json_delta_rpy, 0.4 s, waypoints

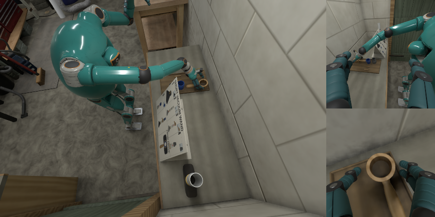R 724 -66 806, 64 -14 -75, -23 -97 -1, 88, tips 0 -54 146, 12 50 147, -12 52 147. L 319 247 1196, 23 -92 -32, -97 -21 -11, 126, tips 0 75 145, 12 -74 147, -12 -74 147. Base. Camera 507 -706 1697, -7 44 -89, 100 -1 -8

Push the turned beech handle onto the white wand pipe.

{"right": {"position": {"x": 7.4, "y": -3.0, "z": -14.8}, "rotation": {"roll": 0.0, "pitch": -0.2, "yaw": 0.0}, "grip": 0.60, "thumb": {"thumb_x": 0.0, "thumb_y": 5.1, "thumb_z": 0.0}, "index": {"index_x": 0.0, "index_y": -7.9, "index_z": 0.0}, "middle": {"middle_x": 0.0, "middle_y": -7.0, "middle_z": -0.3}}, "left": {"position": {"x": -0.1, "y": 0.1, "z": 0.1}}, "base": {"forward": 0.0, "left": 0.1, "turn_left": 0.0}}
